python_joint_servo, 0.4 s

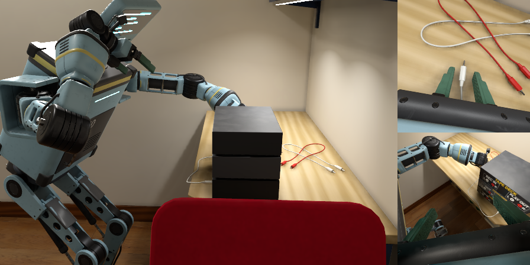R joints 120 42 -29 132 -74 89 22, 353 -106 387, 32 70 -63, 94 -33 12, 110. L joints 115 28 -99 68 -133 60 75, 762 262 16, 63 22 -74, 33 -95 -1, 36. Torso joints 330. Base. Camera 856 -1131 551, -27 91 -32, 96 28 -1
right.servo_j([2.100, 0.736, -0.505, 2.304, -1.286, 1.560, 0.384])
right.gripper.move(0.110)
left.servo_j([2.015, 0.493, -1.724, 1.179, -2.321, 1.041, 1.311])
left.gripper.move(0.036)
torso.move(0.330)
base.move(0.000, 0.000, 0.000)

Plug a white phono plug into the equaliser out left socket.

left.servo_j([2.016, 0.493, -1.724, 1.178, -2.319, 1.043, 1.309])
left.gripper.move(0.000)
